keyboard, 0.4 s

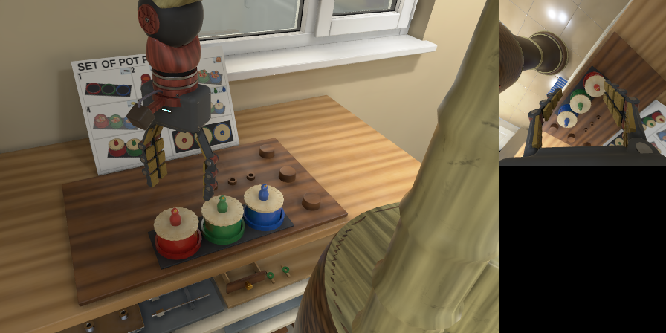R -94 412 504, 0 100 0, -91 0 41, 90. Base. Camera 651, 3 59 80, 100 -6 0

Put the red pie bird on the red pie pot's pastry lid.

esc
